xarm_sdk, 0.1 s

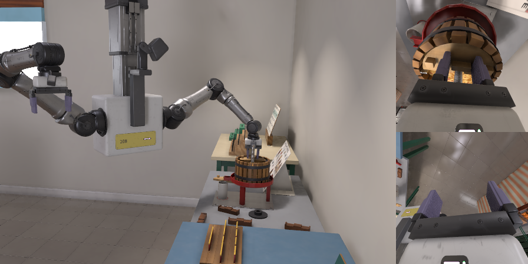R 381 -441 615, 0 0 -100, 0 -100 0, 94. L 152 712 256, 0 0 -100, 69 73 0, 45. Base. Camera 1588 -719 749, -80 57 -18, 58 81 2
right.set_servo_cartesian([380.7, -440.7, 615.4, 180.0, 0.0, 0.0])
right.set_gripper_position(850)
left.set_servo_cartesian([152.1, 711.8, 255.5, -179.9, 0.1, 136.6])
left.set_gripper_position(403)
base.move(0.0, 0.0, 0.0)

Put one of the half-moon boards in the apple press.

right.set_servo_cartesian([380.8, -440.7, 615.6, 180.0, 0.0, 0.0])
left.set_servo_cartesian([151.8, 711.6, 255.3, -179.9, 0.1, 136.6])
left.set_gripper_position(452)
